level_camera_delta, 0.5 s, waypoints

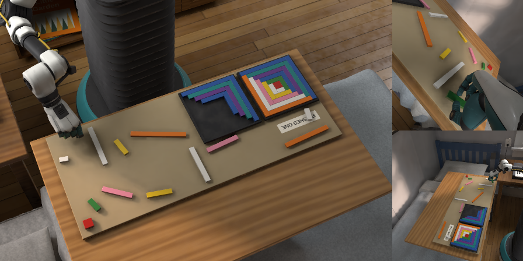R -326 1523 887, 0 100 0, 67 1 -74, 4, tips 18 32 106, 18 60 108, 7 44 63, -10 41 57, -22 41 51. Base. Camera 1563, 4 86 51, 100 -4 0

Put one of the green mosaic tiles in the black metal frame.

R625482508500442500496t500505497i501495497m500500500r500500500l501500500 B500500500
